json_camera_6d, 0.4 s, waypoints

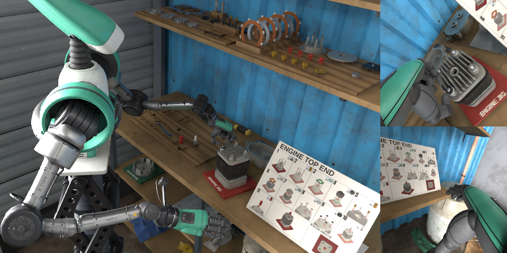R 58 318 1160, 43 53 73, 90 -16 -41, 96, tips 15 -21 118, 21 115 119, 4 116 120, -12 116 116, -28 111 97. L 135 77 1531, -5 84 54, -97 9 -23, 10, tips 18 -29 107, 18 -65 108, 6 -44 74, -10 -40 66, -21 -40 59. Base. Camera 1038, 5 -85 -52
{"right": {"position": [0.058, 0.318, 1.160], "rotation": [0.105, -0.833, 0.543, 0.897, -0.157, -0.413], "gripper": 0.096, "thumb": [0.015, -0.021, 0.118], "index": [0.021, 0.115, 0.119], "middle": [0.004, 0.116, 0.120], "ring": [-0.012, 0.116, 0.116], "little": [-0.028, 0.111, 0.097]}, "left": {"position": [0.135, 0.077, 1.531], "rotation": [0.239, 0.534, -0.811, -0.970, 0.092, -0.226], "gripper": 0.010, "thumb": [0.018, -0.029, 0.107], "index": [0.018, -0.065, 0.108], "middle": [0.006, -0.044, 0.074], "ring": [-0.010, -0.040, 0.066], "little": [-0.021, -0.040, 0.059]}, "base": [0.000, 0.000, 0.000]}

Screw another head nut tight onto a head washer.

{"right": {"position": [0.058, 0.317, 1.160], "rotation": [0.105, -0.833, 0.543, 0.897, -0.157, -0.413], "gripper": 0.096, "thumb": [0.015, -0.021, 0.118], "index": [0.021, 0.115, 0.119], "middle": [0.004, 0.116, 0.120], "ring": [-0.012, 0.115, 0.117], "little": [-0.028, 0.113, 0.096]}, "left": {"position": [0.064, 0.039, 1.630], "rotation": [0.619, 0.447, -0.645, -0.784, 0.299, -0.544], "gripper": 0.011, "thumb": [0.018, -0.028, 0.107], "index": [0.018, -0.066, 0.108], "middle": [0.006, -0.044, 0.074], "ring": [-0.010, -0.040, 0.066], "little": [-0.021, -0.039, 0.060]}, "base": [0.000, 0.000, 0.001]}
